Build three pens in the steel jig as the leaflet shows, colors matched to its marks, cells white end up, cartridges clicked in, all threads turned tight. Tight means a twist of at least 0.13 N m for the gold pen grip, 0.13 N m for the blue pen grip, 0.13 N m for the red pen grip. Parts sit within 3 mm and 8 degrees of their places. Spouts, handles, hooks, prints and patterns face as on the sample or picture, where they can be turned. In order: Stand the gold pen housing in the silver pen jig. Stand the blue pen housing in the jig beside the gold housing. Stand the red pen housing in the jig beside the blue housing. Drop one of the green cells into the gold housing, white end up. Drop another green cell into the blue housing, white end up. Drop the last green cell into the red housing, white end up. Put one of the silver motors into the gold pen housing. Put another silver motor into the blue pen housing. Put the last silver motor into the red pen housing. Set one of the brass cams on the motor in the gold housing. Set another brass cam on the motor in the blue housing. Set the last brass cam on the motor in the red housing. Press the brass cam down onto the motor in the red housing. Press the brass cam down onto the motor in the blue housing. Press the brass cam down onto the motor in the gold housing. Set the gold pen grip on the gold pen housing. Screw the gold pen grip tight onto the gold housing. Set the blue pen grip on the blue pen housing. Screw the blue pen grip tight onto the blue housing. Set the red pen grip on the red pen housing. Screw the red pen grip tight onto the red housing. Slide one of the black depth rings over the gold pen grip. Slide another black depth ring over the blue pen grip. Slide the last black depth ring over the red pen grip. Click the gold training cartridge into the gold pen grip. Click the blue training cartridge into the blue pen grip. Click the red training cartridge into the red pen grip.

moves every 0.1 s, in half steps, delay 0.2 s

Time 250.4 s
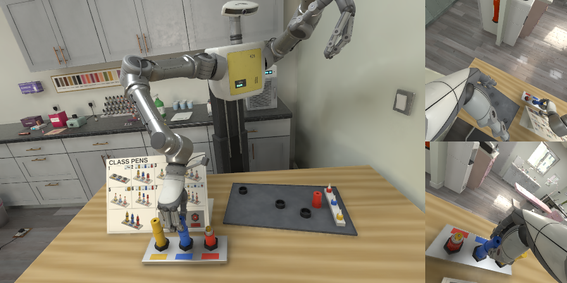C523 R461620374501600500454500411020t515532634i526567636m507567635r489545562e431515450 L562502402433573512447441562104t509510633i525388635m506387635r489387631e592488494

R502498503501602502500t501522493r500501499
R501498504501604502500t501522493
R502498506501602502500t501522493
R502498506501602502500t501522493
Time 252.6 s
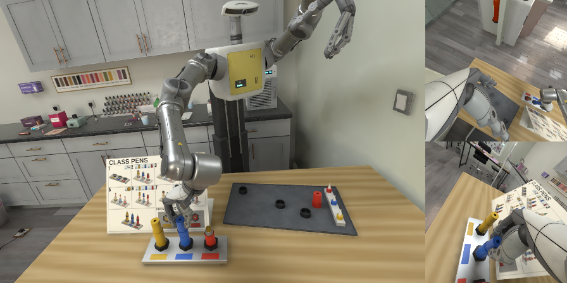C523 R461620374500600500414500550021t515530634i526568636m507568635r489547560e463535438 L563502402433573512447441562104t509510633i525388635m506387635r489387631e592488494

Rt500499500i500501500m500501500
R501498504500498500500t500498500i500502500m500503500
R501498504500466500500t499497500i500504500m500504500
R500496503500426500500e449452509
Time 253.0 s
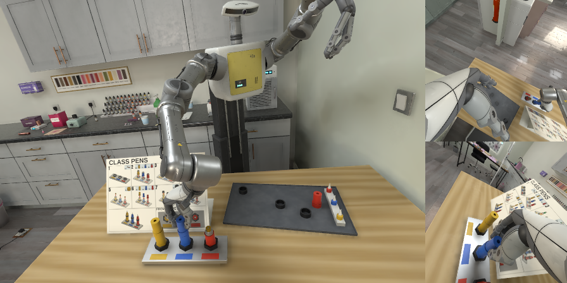C523 R461621374500600500414500551025t515529634i526570636m506570635r489547560e463535438 L563502401433573512447441562104t509510633i525388635m506387635r489387631e592488494

R499494506500402500500t500499500r500499501
R500494507500398500500t500501500i500501500r500498505
R502494506499398498500r500499506
R502496503500398500500r500499506
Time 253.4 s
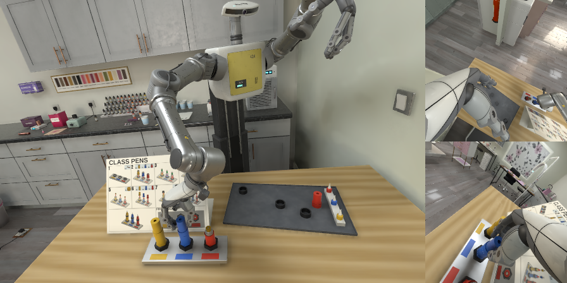C523 R461621374499600500401499490030t515527634i526573636m507573635r489545562e449524441 L563502401433573512447441562104t509510633i525388635m506387635r489387631e592488494

R501496502500398500500r500499506
R502496503502398499500r500499505
R501496504500396497500
R501496504499398498500
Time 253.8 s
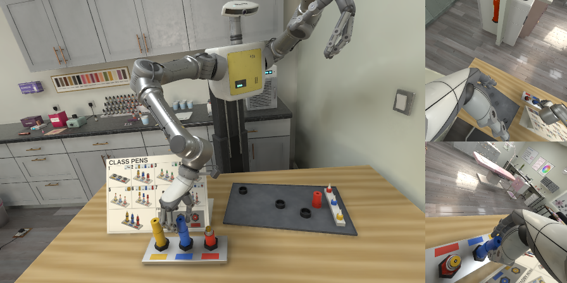C523 R461620374499600501434500425029t515528634i526573636m507573635r489544570e435516448 L563502401433573512447441562104t509510633i525388635m506387635r489387631e591488494

R498496504499414498500e467490523
R498496501499436498500
R500496500500448497500
R501498502500452497500e492504506
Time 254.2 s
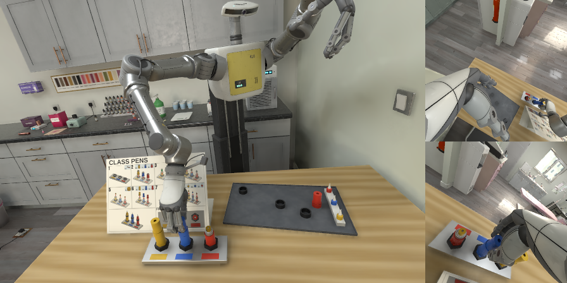C523 R461620375499600500491500400029t515528634i526573636m507573635r489544571e426512454 L562502402433573512447441561104t509510633i525388635m506387635r489387631e591488494

R499494498498464497500
hold
hold
hold
